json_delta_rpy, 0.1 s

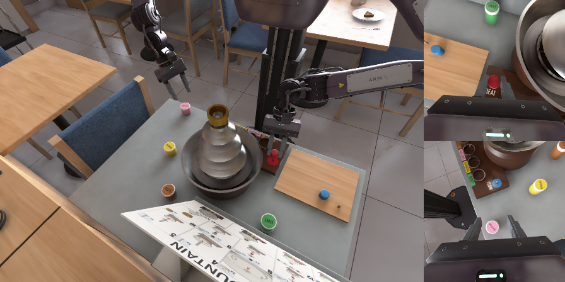R 297 -271 895, 13 44 -89, 96 -28 0, 58. L 354 151 835, 49 10 -86, 21 -98 0, 26. Base. Camera 802 230 1455, -49 -37 -79, -52 85 -8

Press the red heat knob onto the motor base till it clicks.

{"right": {"position": {"x": -5.6, "y": -5.7, "z": -16.8}, "rotation": {"roll": -0.5, "pitch": 0.1, "yaw": -0.5}}, "left": {"grip": 0.13}}
